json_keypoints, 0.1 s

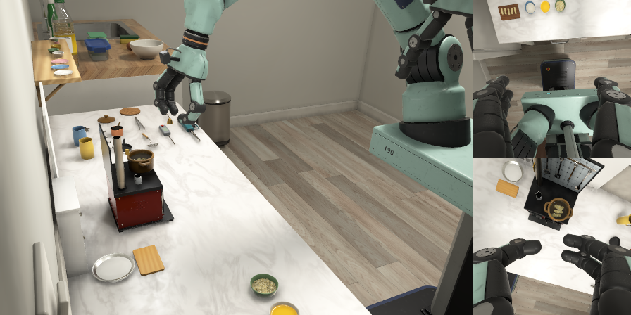R 699 -380 227, 29 0 -96, 28 -96 8, 34, tips 0 -30 158, 15 27 160, -15 27 160. L 362 70 415, 0 0 -100, 0 -100 0, 152, tips 0 92 177, 15 -91 178, -15 -91 178. Camera 966 553 613, -38 -81 -45, -91 41 4
{"right": {"points": [664.2, -379.9, 342.3, 691.4, -353.8, 225.2, 706.6, -405.8, 229.7], "thumb": [0.0, -29.6, 158.3], "index": [15.2, 27.2, 160.2], "middle": [-15.2, 27.4, 160.3]}, "left": {"points": [361.7, 70.0, 535.4, 361.6, -16.1, 415.5, 361.5, 156.2, 415.4], "thumb": [0.0, 92.0, 176.6], "index": [15.2, -90.6, 178.0], "middle": [-15.2, -90.6, 178.0]}}

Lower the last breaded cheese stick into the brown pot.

{"right": {"points": [661.8, -379.6, 343.6, 688.2, -353.5, 226.3, 703.4, -405.6, 230.7], "index": [15.2, 27.1, 160.3], "middle": [-15.2, 28.0, 160.2]}, "left": {"points": [361.6, 70.1, 535.5, 361.6, -16.1, 415.5, 361.5, 156.2, 415.5]}}
